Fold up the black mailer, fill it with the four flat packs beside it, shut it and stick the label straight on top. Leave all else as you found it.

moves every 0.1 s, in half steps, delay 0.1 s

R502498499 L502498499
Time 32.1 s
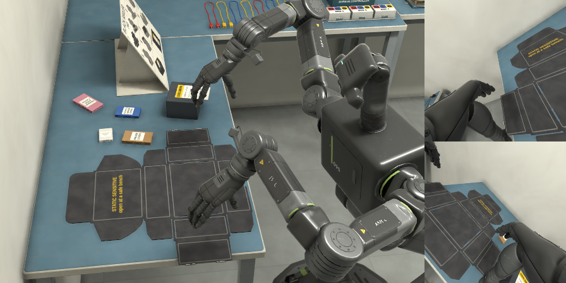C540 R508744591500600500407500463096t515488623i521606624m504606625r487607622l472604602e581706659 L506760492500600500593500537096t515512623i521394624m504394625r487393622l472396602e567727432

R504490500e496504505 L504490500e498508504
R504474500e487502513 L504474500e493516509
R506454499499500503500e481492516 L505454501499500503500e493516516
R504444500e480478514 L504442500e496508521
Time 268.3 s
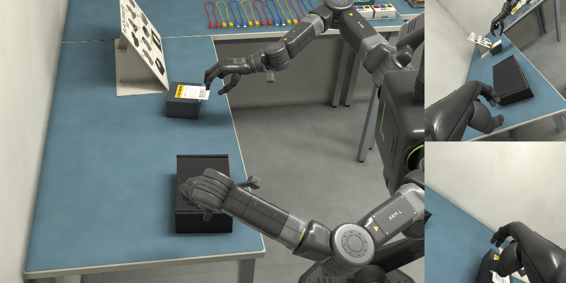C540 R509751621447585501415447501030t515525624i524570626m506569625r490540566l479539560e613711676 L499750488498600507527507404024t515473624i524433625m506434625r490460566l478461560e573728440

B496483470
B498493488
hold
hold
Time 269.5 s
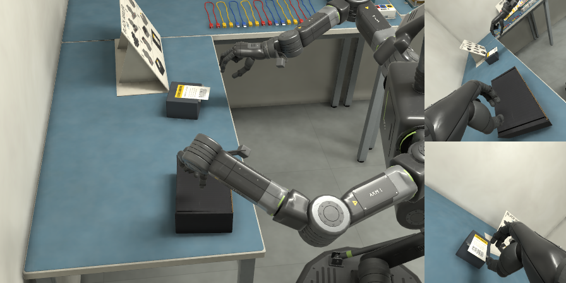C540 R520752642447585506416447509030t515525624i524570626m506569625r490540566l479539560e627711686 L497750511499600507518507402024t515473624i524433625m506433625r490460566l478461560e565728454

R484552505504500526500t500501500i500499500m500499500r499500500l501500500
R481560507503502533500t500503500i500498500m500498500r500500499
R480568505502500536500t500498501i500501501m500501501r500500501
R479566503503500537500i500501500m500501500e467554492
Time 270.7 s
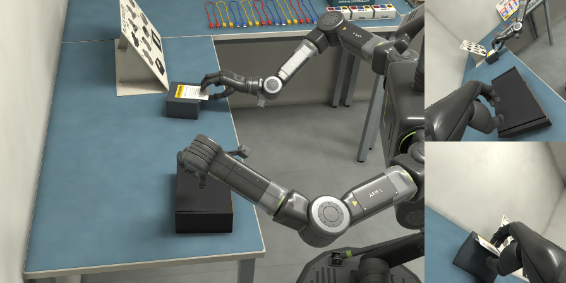C540 R501775644419558509443418507028t515526624i524568625m506568625r490540566l479539560e611732680 L497750511499600507518507402024t515473624i524433625m506433625r490460566l478461560e565728454

hold
hold
hold
Rt500505500i500495500m500495500
hold
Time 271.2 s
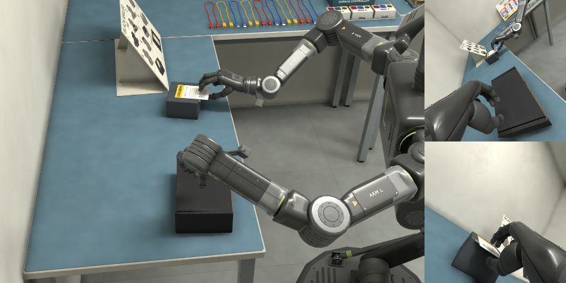C540 R500774644419558510443418507028t515526624i524568625m506568625r490540566l479539560e610731680 L497750511499600507518507402024t515473624i524433625m506433625r490460566l478461560e565728454

Rt500505500i500495500
Rt500505500i500495500m500495500
Rt500504500i500495500m500495500
Rt500504500i500495500m500495500
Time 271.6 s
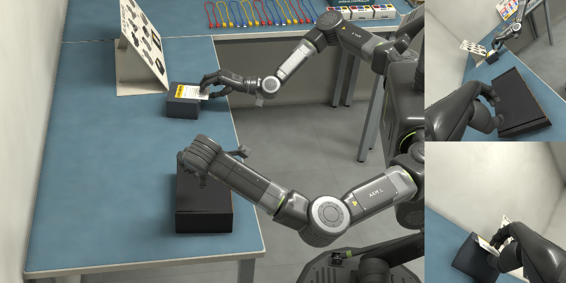C540 R500774644419558510443418507015t515532625i524562625m506562625r490540566l479539560e610731680 L497750511499600507518507402024t515473624i524433625m506433625r490460566l478461560e565728454

Rt500505500i500495500m500495500
Rt500505500i500495500m500495500
Rt500505500i500495500m500495500
Rt500505500i500494500m500495500
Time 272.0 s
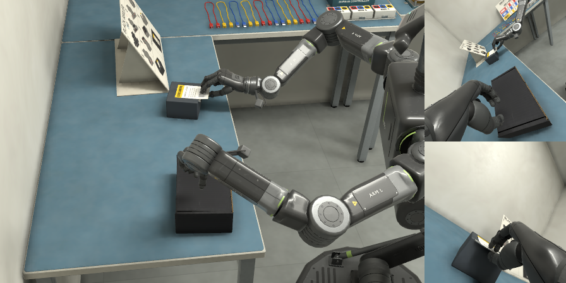C540 R500774644419558510443418507004t515537625i524556626m506556625r490540566l479539560e610731680 L497750511499600507518507402024t515473624i524433625m506433625r490460566l478461560e565728454

Rt500502499i500498499m500499499
Rt500507497i499496498m500497498r500500498l500500499
Rt501513495i498494497m499494496r500500497l500500497
Rt501513495i498493497m499493496
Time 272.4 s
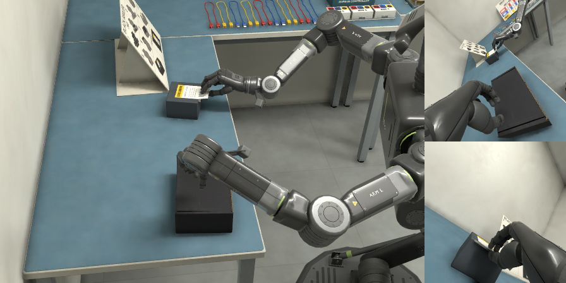C540 R500774644419557510443418507000t515540624i524555626m506555625r490540566l479539559e610731680 L497750511499600507518507402024t515473624i524433625m506433625r490460566l478461560e565728454

Rt501511496i498492497r500500497l501500497
R503498501r500500497l501500497
R500490500 L502498499
R497478502r500500497l500500498 L501498497
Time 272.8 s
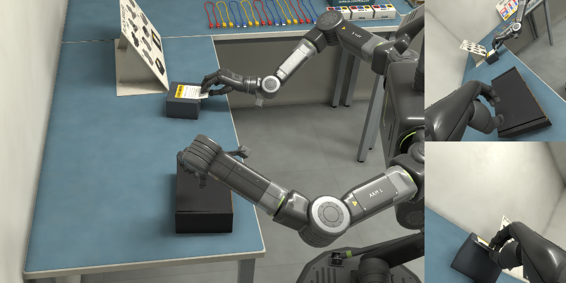C540 R500774644419557510443418507000t515542623i524554625m506554625r490540562l479539555e610731680 L497750511499600507518507402024t515473624i524433625m506433625r490460566l478461560e565728454

R492464502r500500497l500500498 L499498494
R491454501 L499498494
R489448502r500501497l500501498 L500498496
R487448501e497476499 L499498498
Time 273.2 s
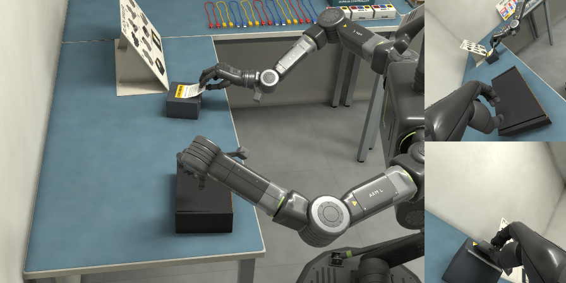C540 R498768645419558510443418507000t515542623i523553625m506553624r491540559l479539553e611729680 L496750510499600507518507402024t515473624i524433625m506433625r490460566l478461560e565728454

R487448501e496474498
R488448500e496474498
R498442497r499501499l500501499e506474503
R508438486e509470504
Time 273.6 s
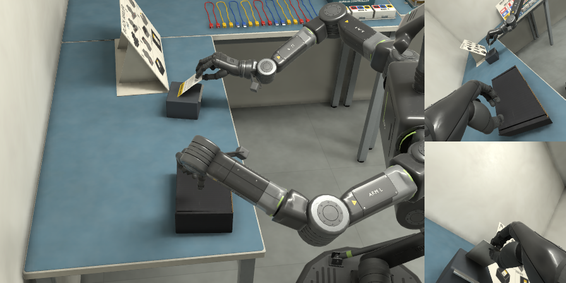C540 R495757645419558510443418507000t515542623i523553625m506553624r491541557l479540552e611724680 L496750510499600507518507402024t515473624i524433625m506433625r490460566l478461560e565727455

R516432460e502470499
R522436431r500502499l500501500e483468487 L503496498
R520456404e466472478
R518476392e446482464
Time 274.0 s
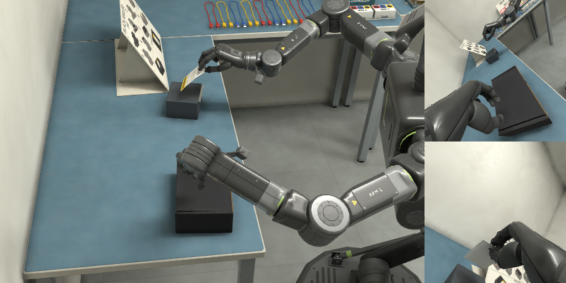C540 R498745636419557509443418507000t515542623i523553625m506553624r490542556l478542551e611718680 L496750510499600507518507402024t515473624i524433625m506433625r490460566l478461560e565728455

R516492386e437492456
R517496388e432496447
R517496390e433490442
R517498388e431492434
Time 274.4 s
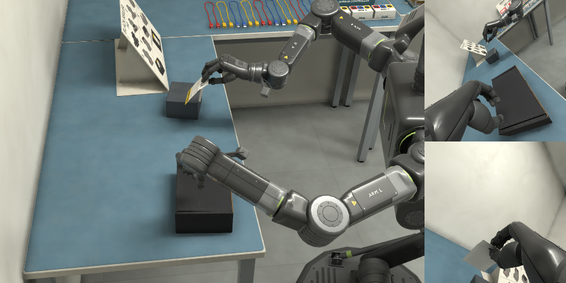C540 R501743614419558510443418507000t515542623i523553625m506553624r490543556l478542551e600715672 L496750510499600507518507402024t515473624i524433625m506433625r490460566l478461560e565728455

R516494386e430496425
R516500386500502500500e431504422
R516496389e435502413
R517496388e440502410
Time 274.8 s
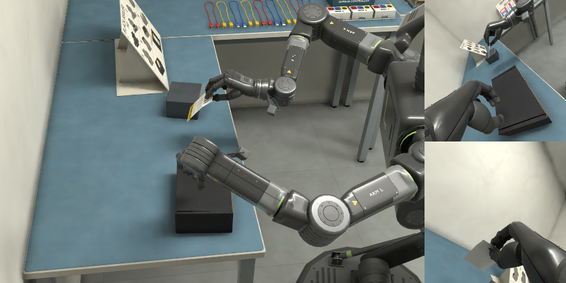C540 R504743591419558510443418507000t515542623i523553625m506553624r490543556l478542551e586714658 L496750509499600507518507402024t515473624i524433625m506433625r490460566l478461560e565727455

R517494388e446502404
R518498392e453508405
R515496403e463508413
R514496417e472506421
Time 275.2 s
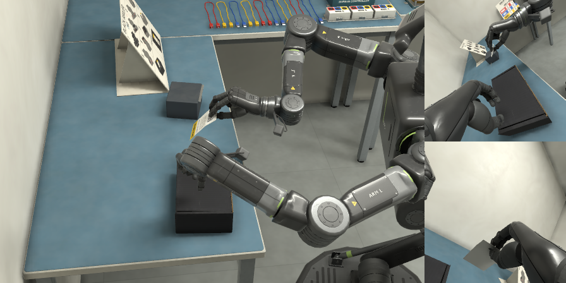C540 R507743569419558511443418507000t515542623i523553625m506553624r490543556l478542551e575715640 L496750509499600507518507402024t515473624i524433625m506433625r490460566l478461560e565728455

R512498437
R510496457t501508497i498492497
R506496478
hold
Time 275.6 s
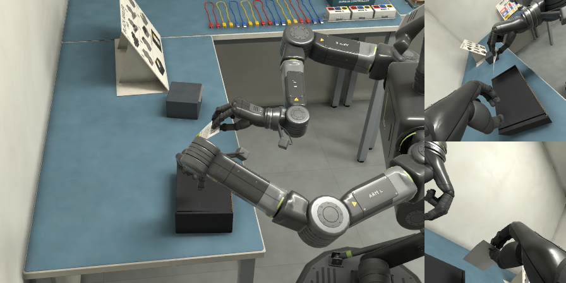C540 R509743557419558511443418507000t515542623i523553625m506553624r490543556l478542551e571716627 L496750509499600507518507402024t515473624i524433625m506433625r490460566l478461560e565727455

hold
hold
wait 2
R503498505 L502498503
hold
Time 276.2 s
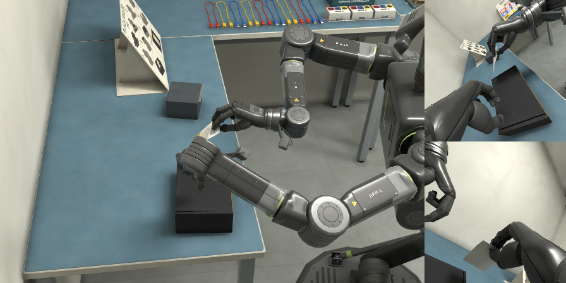C540 R508743556419558510443418507000t515542623i523552625m506553624r490543556l478542551e571716626 L496750509499600507518507402024t515473624i524433625m506433625r490460566l478461560e565727455

hold
hold
B500500501
B503500511
B509500528
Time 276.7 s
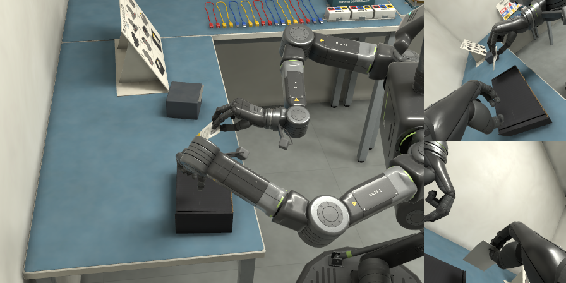C540 R509743557419558510443418507000t515542623i523552625m506553624r490543556l478542551e571716627 L496750510499600507518507402024t515473624i524433625m506433625r490460566l478461560e565727455

R500498500500502500500 B514500544
B515500550
L501498502 B513500545
B509500531
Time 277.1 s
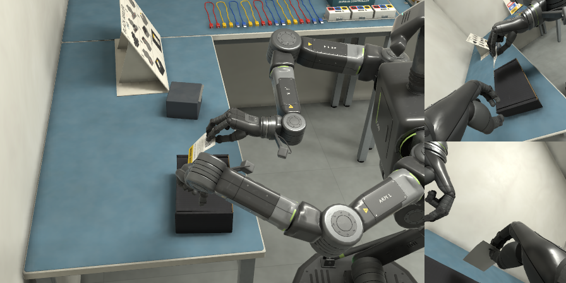C540 R504743541418558502442418501000t515542623i523552625m506553624r490543556l478542551e558716617 L497751493498600506529507405024t515473624i524433625m506433625r490460566l478461560e572727446

hold
hold
hold
hold
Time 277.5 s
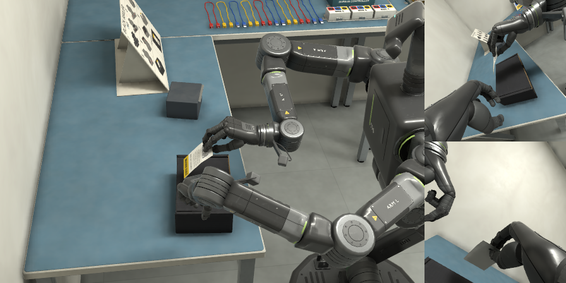C540 R503743533418557497443418498000t515542623i523552625m506553624r490543556l478542551e552716612 L498750485498600507534507406024t515473624i524433625m506433625r490460566l478461560e576727442

hold
hold
hold
hold
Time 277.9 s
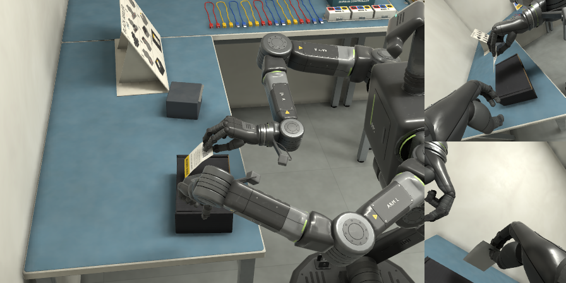C540 R503743533418558497442418498000t515542623i523552625m506553624r490543556l478542551e552716612 L498750485498600506534507406024t515473624i524433625m506433625r490460566l478461560e576727442

R500514504
R496532505498500501500
R493548504
R493548504497502499500e498530492 L500500507
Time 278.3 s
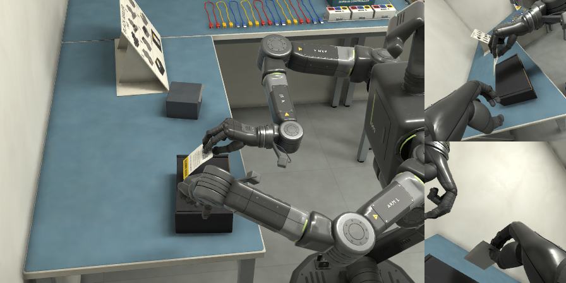C540 R502745534418558497443418498000t515542623i523552625m506553624r490543556l478542551e552718612 L498750485498600506534507406024t515473624i524433625m506433625r490460566l478461560e576727442

R496540505e499522494 L496502528497504499500
R502530503e499518494 L490508554493508500500
R512526505e500516496 L484512584488512500500
R519526505 L478516604486514499500
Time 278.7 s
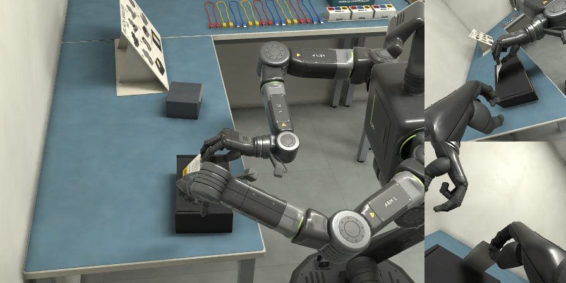C540 R501754534418558497442418499000t515542623i523552625m506553624r490543556l478542551e551723611 L497751489498600505532505405024t515473624i524433625m506433625r490460566l478461560e573727445

R523526503 L476516614485514497500
R524528502499500498500 L476520614485514497500
R520530502500500496500 L477520611486514499500
R516532500500500496500 L478520608486516499500
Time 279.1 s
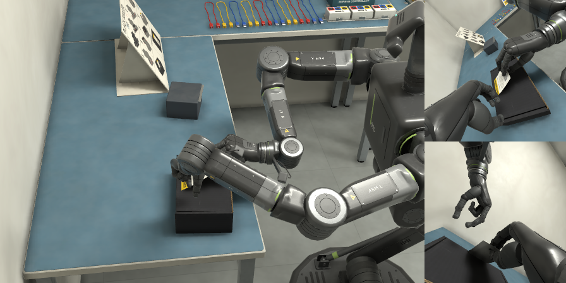C540 R505760534419558497442418500000t515542623i523552625m506553624r490543556l478542551e551727611 L492755510500600495523495403024t515473624i524433625m506433625r490460566l478461560e563726461

R513532502500500496500e500514496 L483532589488512500500
R508530502500500496500 L489544564491508501500
R505518501500500496500 L497548534496504500500
R502506499501500497500 L501540513e497514511
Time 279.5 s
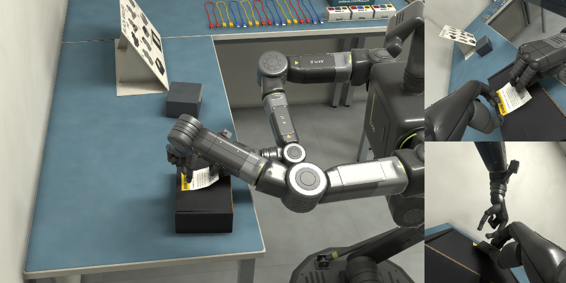C540 R507767534420561497439420500000t515542623i523552625m506553624r490543556l478542551e551730610 L488762528500599487514487402024t515473624i524433625m506433625r490460566l478461560e557725479

L502532503
L503526501
R503498501i499492496m500495498 L503520501
L502512499
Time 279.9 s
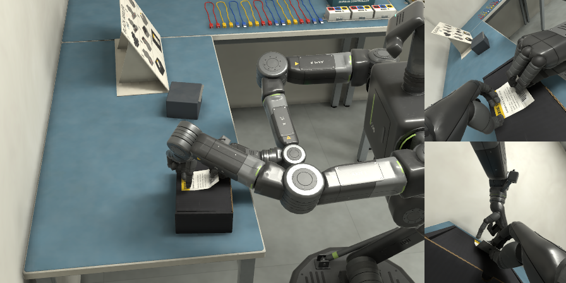C540 R507768534421562497438421500000t515542623i523552625m506553624r490543556l478542551e552731610 L488769530500599486513486402024t515473624i524433625m506433625r490460566l478461560e557728480

L503510498
L508510498i500499501
L517510497
L527512495i500498502
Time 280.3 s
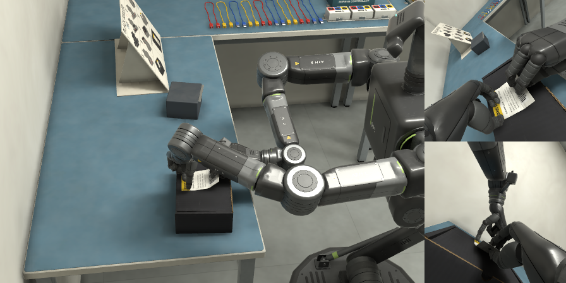C540 R507768534421561497439421500000t515541623i524552624m506553624r490543556l478542551e552731610 L488770530500599487513487402023t515473624i524435624m506434625r490460566l478461560e557729479

L533516497i501496502
L533518497
L524518497i502494502m500498501
Li502491502
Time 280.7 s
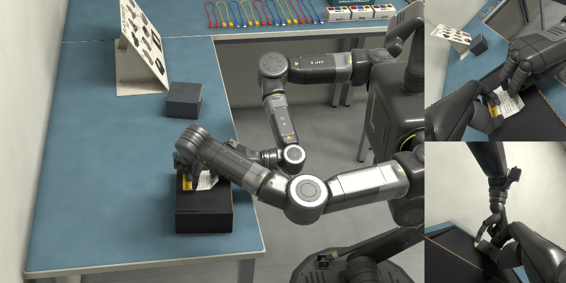C540 R507768534421562497438421500000t515541623i524552624m506553624r490543556l478542551e551731610 L493770530499599487514487402021t515473624i523439624m506435625r490460566l478461560e559731473

Li502489503
Li502487503m500497502
L504516500i502486503
Rt501505499i499497499m500498499 L504518500i502484503m500496502
